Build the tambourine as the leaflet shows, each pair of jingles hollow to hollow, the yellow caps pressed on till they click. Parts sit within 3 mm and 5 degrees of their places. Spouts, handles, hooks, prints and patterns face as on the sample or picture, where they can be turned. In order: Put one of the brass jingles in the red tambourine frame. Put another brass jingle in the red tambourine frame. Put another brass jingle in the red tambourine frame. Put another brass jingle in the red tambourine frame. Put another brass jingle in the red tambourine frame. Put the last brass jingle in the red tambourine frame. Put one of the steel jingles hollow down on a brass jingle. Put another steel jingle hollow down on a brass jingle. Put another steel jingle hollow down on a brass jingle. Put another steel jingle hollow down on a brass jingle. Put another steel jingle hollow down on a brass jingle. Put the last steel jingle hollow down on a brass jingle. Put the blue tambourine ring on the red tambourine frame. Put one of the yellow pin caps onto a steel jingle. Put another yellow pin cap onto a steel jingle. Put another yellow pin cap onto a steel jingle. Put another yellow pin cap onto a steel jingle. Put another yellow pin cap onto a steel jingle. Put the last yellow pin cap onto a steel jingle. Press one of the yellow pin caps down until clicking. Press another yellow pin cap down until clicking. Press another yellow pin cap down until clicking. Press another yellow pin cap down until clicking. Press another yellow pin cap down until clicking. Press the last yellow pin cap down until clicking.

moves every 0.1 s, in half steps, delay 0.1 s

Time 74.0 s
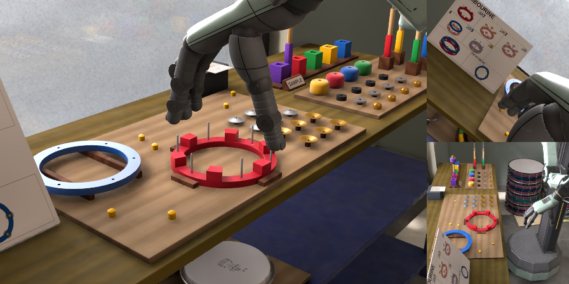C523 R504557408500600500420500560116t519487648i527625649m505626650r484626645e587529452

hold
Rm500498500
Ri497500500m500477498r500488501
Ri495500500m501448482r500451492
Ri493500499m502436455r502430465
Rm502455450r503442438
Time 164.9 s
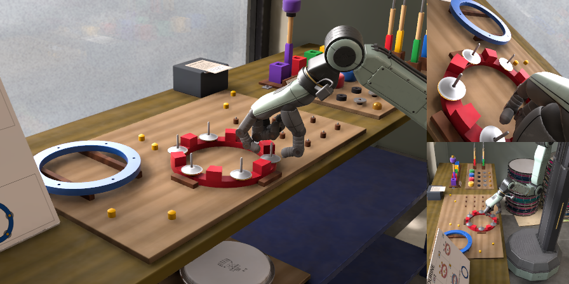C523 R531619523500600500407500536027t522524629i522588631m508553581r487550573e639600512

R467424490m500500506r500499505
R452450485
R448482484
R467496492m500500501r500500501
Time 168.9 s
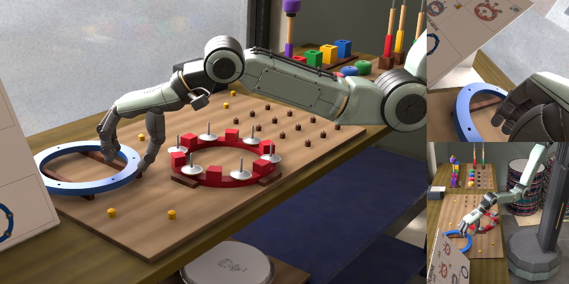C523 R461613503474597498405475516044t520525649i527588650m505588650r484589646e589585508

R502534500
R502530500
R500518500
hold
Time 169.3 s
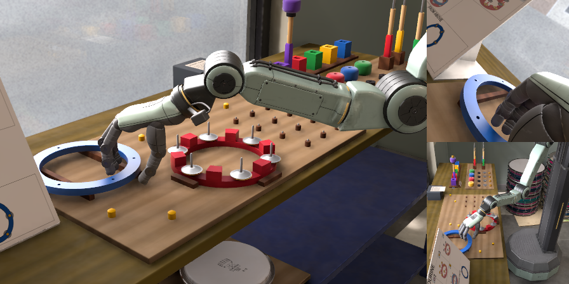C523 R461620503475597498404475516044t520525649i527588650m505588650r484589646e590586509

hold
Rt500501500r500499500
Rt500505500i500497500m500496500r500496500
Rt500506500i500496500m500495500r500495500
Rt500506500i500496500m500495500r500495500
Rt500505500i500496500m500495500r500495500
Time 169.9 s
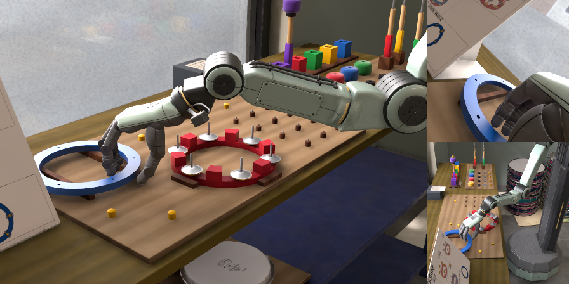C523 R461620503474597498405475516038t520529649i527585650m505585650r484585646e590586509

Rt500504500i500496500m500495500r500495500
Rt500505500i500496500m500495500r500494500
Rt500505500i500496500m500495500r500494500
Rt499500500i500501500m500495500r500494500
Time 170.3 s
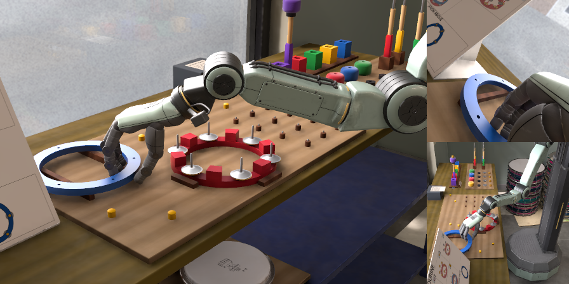C523 R461620503474597498405475516027t520534649i527581650m505578650r484579646e590586509

Ri500501500m500495500r500499500
Rm500495500
Rt500509498i500496499m500500499r500498499
Rt502520495i500490498m500498498r500497499
Rt503527491i500486496m500495497r500496499
Rt502527491i500486496m500493497
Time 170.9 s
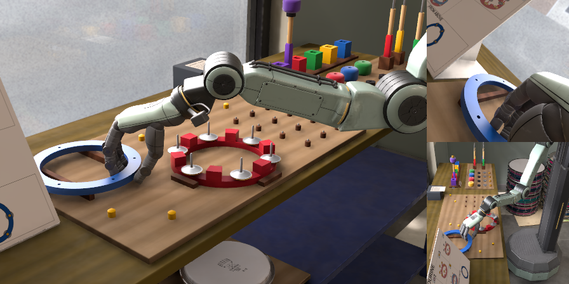C523 R461620503475597498404475516023t520535649i527580650m505575650r484576646e590586509

R500494500t501518495i500490498m500495498
R500484500t501517495
R500468500m501495498
R500452500i500489497
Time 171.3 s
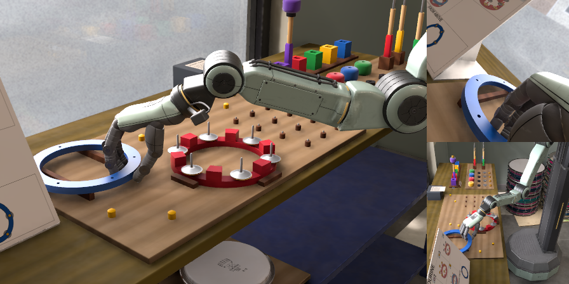C523 R461619503475597498404475516022t520536649i527580650m505574650r484575646e590586509

R516442502t500519494
R541442506500502502500t500521493i500487496m500494497r501496499
R567460507500510500500t501524492i499486496m500493497
R585480509500520500500t501525492i499485496r500495498
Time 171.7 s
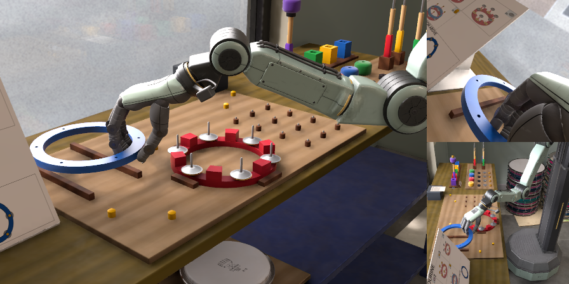C523 R465607504474597498405475517022t521537649i527580650m505574650r484575646e592586509

R596494509502524500500
R597500507502522500500
R598502509500520500500
R598502509500520500500
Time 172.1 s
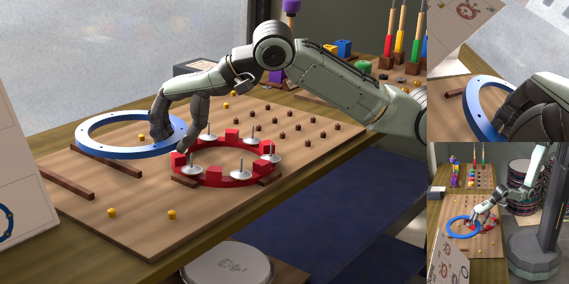C523 R485605505474597503409475531021t521537649i526580650m505574649r483574645e607594508

R600500511502520498500
R600500509502520498500
R585500509500520500500
R565502507500522500500t500524492
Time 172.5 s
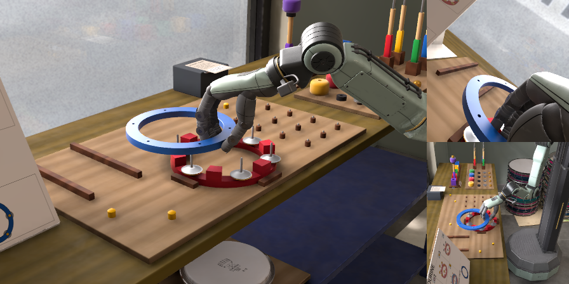C523 R507605508475597506414475545021t521537649i526580650m505574649r483574645e624598508

R553504504502516498500
R545504503502508498500
R539508504
R533516504
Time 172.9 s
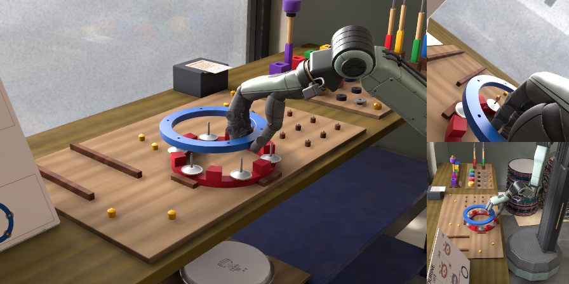C523 R519605509476597509420475554021t521537649i526580650m505574649r483574645e633599509

R520514502
Rt499524492r501497499
R500500500
hold
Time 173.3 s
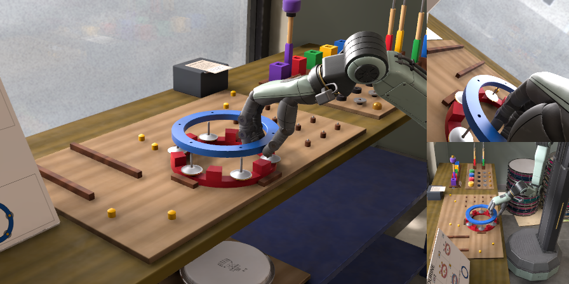C523 R524608509476597509420475554021t521537649i526580650m505574649r484574645e639600511

hold
R502498502502498502500
R502500502502492502500
R502500502500490502500
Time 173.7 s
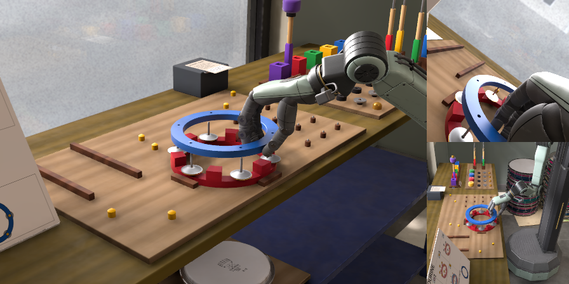C523 R524608510476597509420475554021t520537649i526580650m505574649r484575645e639600511

R502498502
hold
hold
hold
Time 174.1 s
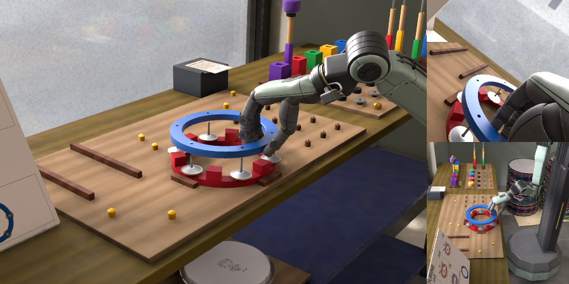C523 R524608510475596508417474550021t520537649i526580650m505574649r484575645e641600511

R500506500500502502500
R500512498t498524492
R500514498
R500512500
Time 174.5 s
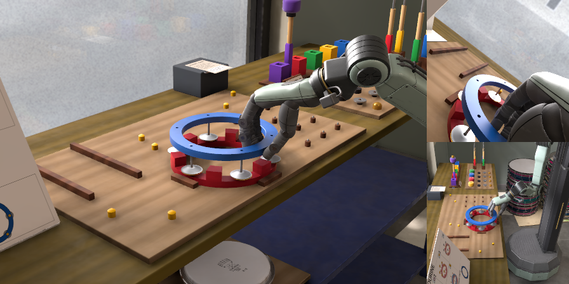C523 R524610509474596508418474551021t520537649i526580650m505574649r484575645e641600511

hold
R500502500
hold
hold
R500514500t499518495i501489497m500495499r500497499
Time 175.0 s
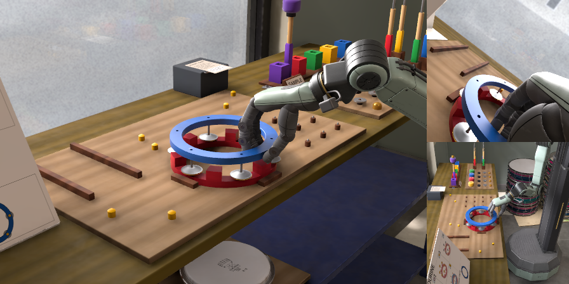C523 R524611509474596508418474551021t520537649i526580650m505574649r484575645e642600511

R500526500t499506498i500496499m500498499r500499500
R502522500t500499500i500501500m500501500r500501500
R500508500
Ri500501500m500501500r500501500
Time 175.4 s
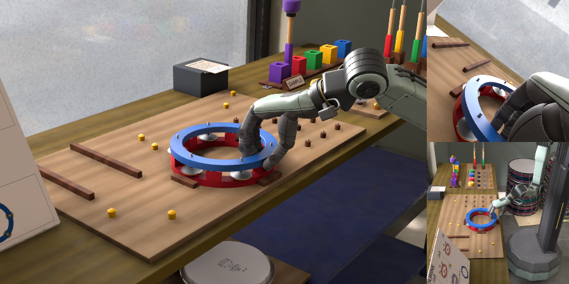C523 R524615509474596508418474551024t520535649i526580650m505575650r484575646e644600512

Rt499500500i500501500m500501500r500502500
Rt500498500i500503500m500503500r500504500
R500498500t500493500i500506500m500508500r500508500
R500480500t499489499i500509500m500511500r500510500
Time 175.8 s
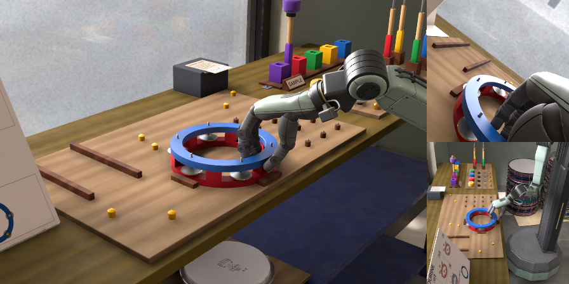C523 R524615509474596508418474551029t520533649i526583650m505577650r484579645e644600512

R498460498500500498500i501507500m500510500r500509500
R487456489497502492500t500495500i501503500
R474462481494502483500t500499500i501499500
R465478476493500475500i500498499
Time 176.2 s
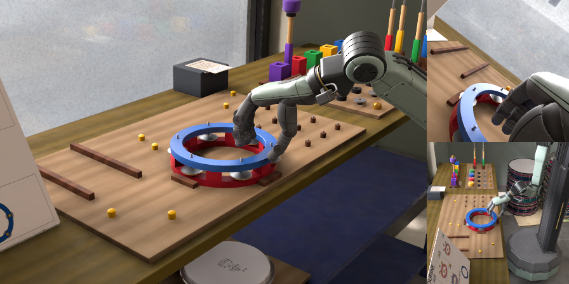C523 R523607508478597507418478552048t519523649i527591650m505589650r484589646e638600511

R465490476491500471500i500498500
R472496479491502475500
R480498484494500483500
R489498491497500490500
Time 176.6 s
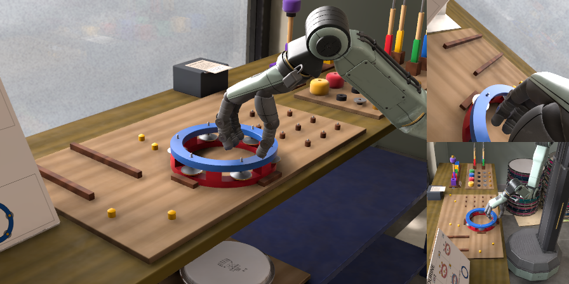C523 R516606503497600501415497553047t519523648i527589650m505589650r484589646e618597506

hold
hold
hold
Rt500499500i500502500m500499500
Rt500492502i498511502m501490496r500493497
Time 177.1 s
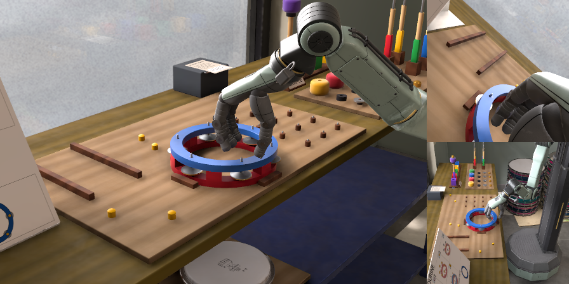C523 R516605502500600500415500553047t519523648i527589650m505589650r484589646e614596505

Rt500479502i496524501m501474476r500477484
Rt500470500i494526499m502467454r502463462
Rt501475497i495524496m503477449r503469447
Rt500484497m502492468r502484458
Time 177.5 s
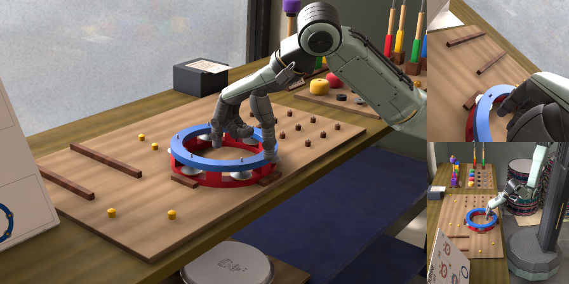C523 R516605502500600500415500553069t519498650i522615651m507556613r485556616e614596505

Ri498506498
Rm500500496r500499492
Rr500501494
R498500496t500506501i500492502
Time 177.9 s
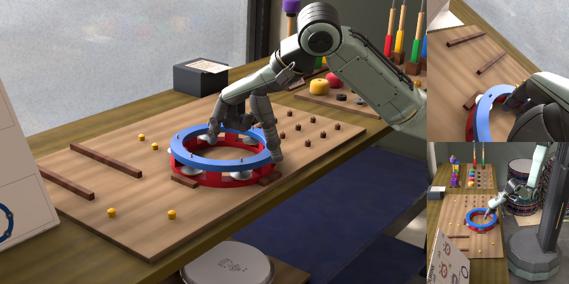C523 R516605502500600500415500553083t519487647i519625648m508553590r486547583e614596505

R484500484t500510501i500489502
R469500471500496500500t500512501i500487501
R458508462500486500500t500511500i500489500
R453520457500476500500t500510500i500490500
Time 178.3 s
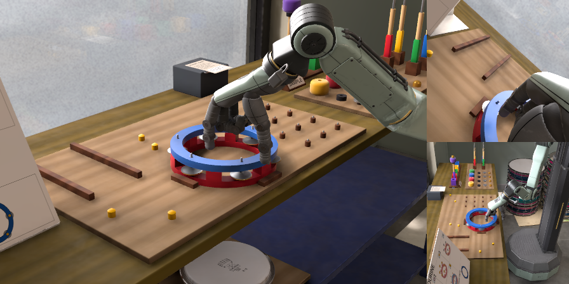C523 R511606498500600500414500551065t519499649i519611650m508553590r486549580e611595504

R444530450500468500500t500510500i500490496
R435536443500466500500t500509497i500489490
R433538441498466502500t500510490i501490485
R435538443498466502500t502511484i502491485
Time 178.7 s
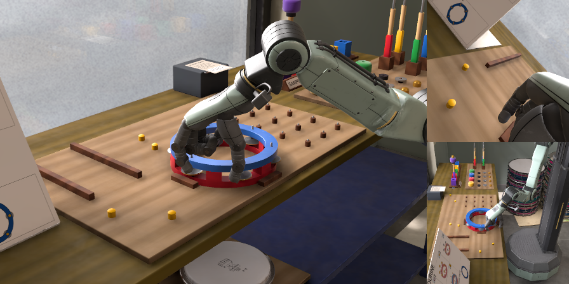C523 R498613486501600501405501530044t519512647i520596643m508553590r486549580e604592501

R444534450498470502500t502509484i502491491
R453530455498476502500t502508489i502491496
R462532464498486502500t501508495i501491499
R471532473t501510499i501495500
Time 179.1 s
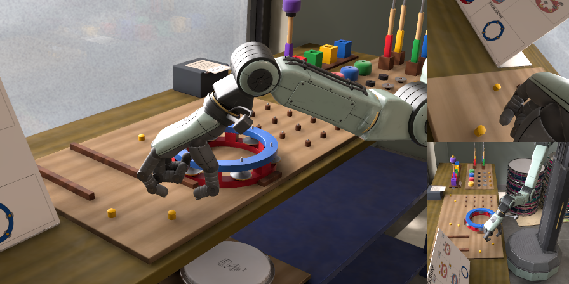C523 R486620476501600501401501510025t522524629i523584631m508553590r486549580e596588499

R484520486t499499500i500498499
Rt501506498i502490497m500500497r500500497
Rt500499500i500499500m500499500r501500500
Rt500503500m500500501r500500501
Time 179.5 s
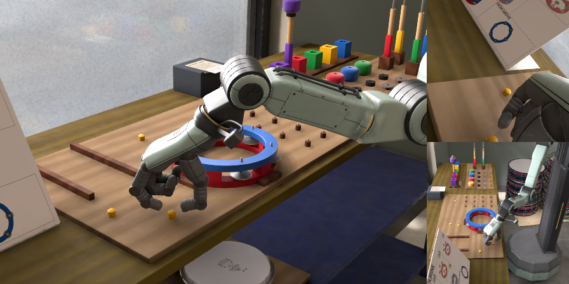C523 R483624473500600500400500509015t522531628i524576629m508553588r486549578e594587498

R500502500t499503501i499502502
R500514500t500504500i500496501
R500522500t500505500
R500518500t500505500i501494500
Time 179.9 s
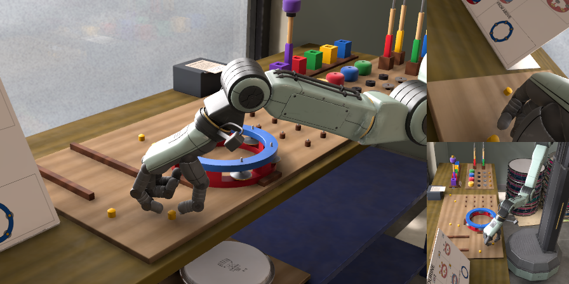C523 R483626473500600500400500509012t522534629i523576631m508553590r486549580e594587498

R500510500i501494500
R500504500i501494500
Rt500502500i500495500
Rt500498499i500499499
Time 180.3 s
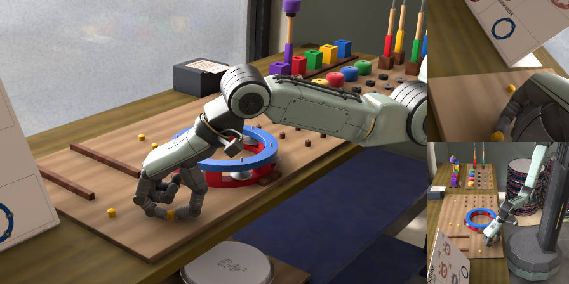C523 R483627473500600500400500509004t522538629i525569631m508553590r486549580e595587498

Rt500501498i500498498m500500498r500500498
Rt501502498i501497498m500499496r500500496
Rt501503499
R500500500t500503499m500500496r500500496
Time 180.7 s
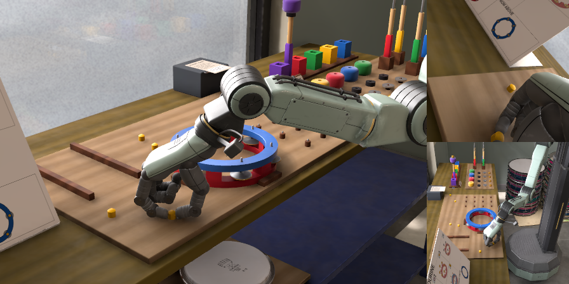C523 R483628473500600500400500509003t522538628i525568630m508552587r486549577e595587498

R500498500i500497499m500500496r500500497
R502488502t500503499m500500496r500500497
R507478507m500500496r500501497
R525468527t501504499m500500496r500501497
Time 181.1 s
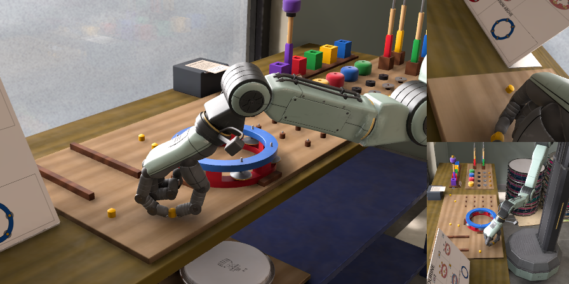C523 R483626473500600500400500509002t522539628i525567630m508552582r486549573e595587498

R546460547
R559458562i501496499m500501498r500501498
R566462569
R568464571
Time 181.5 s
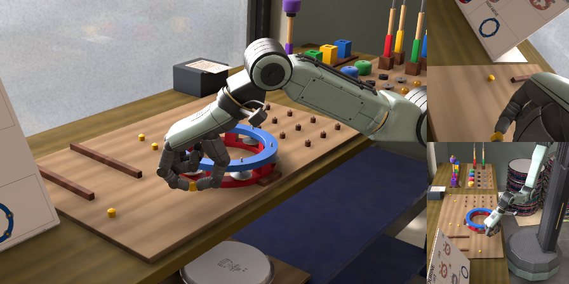C523 R494617484499600500400499509002t522539628i525567631m508553578r486550570e602591502

R568466571
R568470573
R562480568
R546500549
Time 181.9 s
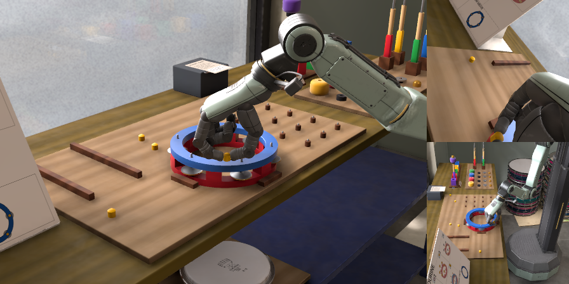C523 R509610500499600500400499509003t522539628i525567631m508553578r486550570e613596508

R530516531
R514514515
hold
hold
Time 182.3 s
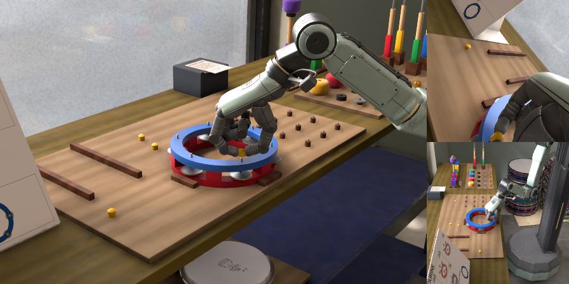C523 R514612505500600500400500509003t522539628i525567631m508553578r486550570e620597510

hold
R500504500
R498510502
R498512502
R500510500
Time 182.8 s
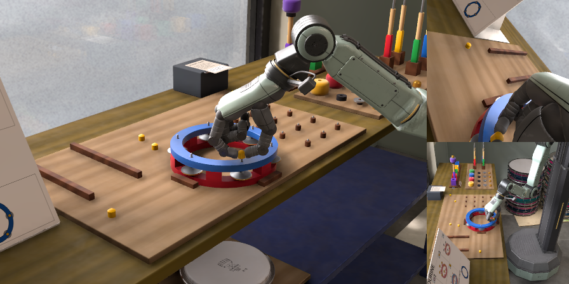C523 R514614506500600500400500509003t522539628i525567631m508553578r486550570e620597510

R500506500
R500502500
hold
hold
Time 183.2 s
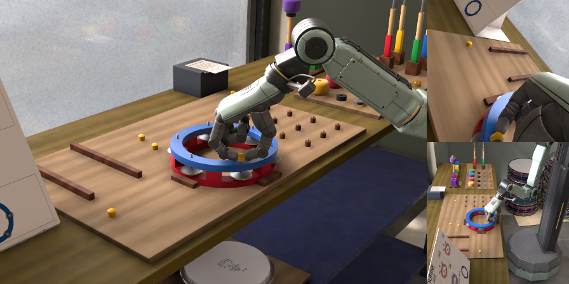C523 R514615506500600500400500509003t522539628i525567631m508553578r486550570e621598511

R500502500t500501500i500498499
Rt500501500i500499500
Rt500499500i500501500
hold
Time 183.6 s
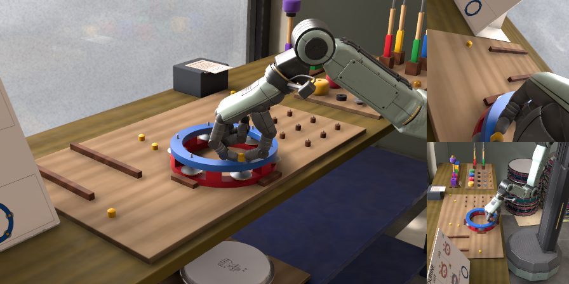C523 R514615506500600500400500509003t522538628i525567631m508553578r486550570e621598511

Rt500499500i500501500
Rt500499500i500502500
Rt500494501i499506500m500500501r500500501
R498498500t500491501i498511499m500499505r500499505
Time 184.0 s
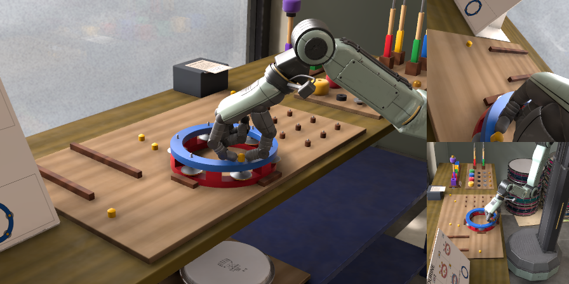C523 R514615506500600500400500509006t522536628i525570631m508553578r486550570e621598511

R494480497t500495500m500500507r500499506
R483464490t500500499i499505500m500500507r500499506
R451474473500498500500m500500506r500499505
R421494457500496500500t500503500m500500504
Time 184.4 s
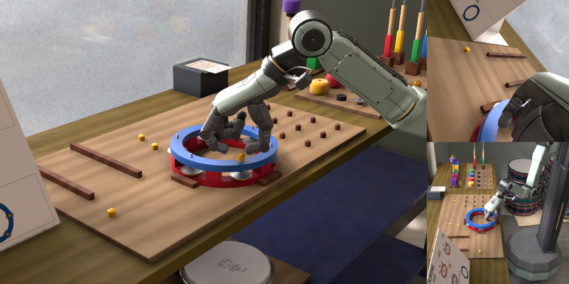C523 R511610504500600500400500509017t522531628i523580630m508553586r486549576e617597510

R406510448500496500500
R405518446500496500500m500500501r500500501
R405522446m500500501
R406522448500498502500
